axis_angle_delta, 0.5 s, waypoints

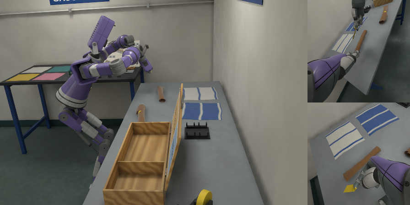R 521 -22 1052, 6 76 -64, 50 -58 -64, 0, tips 7 54 120, 20 34 118, 6 47 63, -10 43 55. L 392 218 1043, -16 13 -98, -75 63 21, 30, tips 55 -104 74, 27 -143 97, 5 -153 102, -18 -145 97. Base. Camera 600 -2163 1628, -3 93 -37, 100 1 -6

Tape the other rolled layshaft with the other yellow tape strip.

right position: 2.4 0.1 -0.2; rotation: 0.55 0.14 -0.82 22.2; thumb: 1.1 2.1 -1.0; index: 0.3 -1.3 -0.9; middle: 0.0 -0.2 0.0
left thumb: 0.0 0.0 0.0; index: 0.0 0.0 0.0; middle: 0.0 0.0 0.0
base: 0.0 0.0 0.0
